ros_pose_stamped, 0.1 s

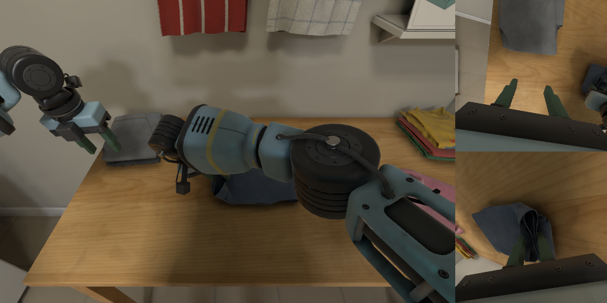R 566 18 48, 17 -49 -86, 6 87 -48, 24. L 572 303 157, 14 -11 -98, -1 -99 11, 55. Base. Head 0 45. Camera 193 0 520, 71 0 -71, 0 -100 0
right_pose: {position: {x: 0.5664, y: 0.0177, z: 0.0485}, orientation: {x: 0.007, y: 0.964, z: -0.252, w: 0.091}}
right_gripper: {position: 0.0243}
left_pose: {position: {x: 0.5716, y: 0.3029, z: 0.1566}, orientation: {x: 0.996, y: -0.001, z: 0.071, w: 0.057}}
left_gripper: {position: 0.0545}
base: {forward: 0.0000, left: 0.0000, turn_left: 0.000}
head: {pan: -0.001, tilt: 0.784}

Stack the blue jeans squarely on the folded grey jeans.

right_pose: {position: {x: 0.5668, y: 0.0258, z: 0.0487}, orientation: {x: 0.007, y: 0.968, z: -0.232, w: 0.091}}
left_pose: {position: {x: 0.5716, y: 0.3039, z: 0.1569}, orientation: {x: 0.996, y: -0.001, z: 0.071, w: 0.057}}
base: {forward: 0.0000, left: -0.0002, turn_left: 0.000}
